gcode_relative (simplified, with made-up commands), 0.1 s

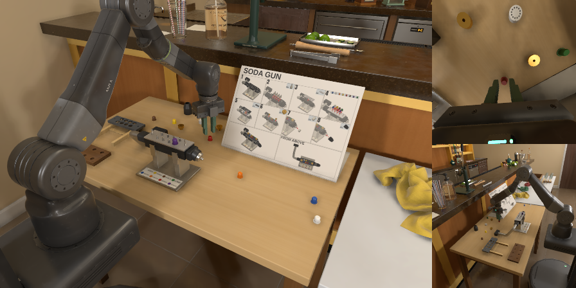R 648 -44 820, 0 0 -100, 87 -50 -1, 22. Base. Camera -220 -609 1416, 72 44 -54, 51 -86 -2

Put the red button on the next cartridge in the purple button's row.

G4 P0
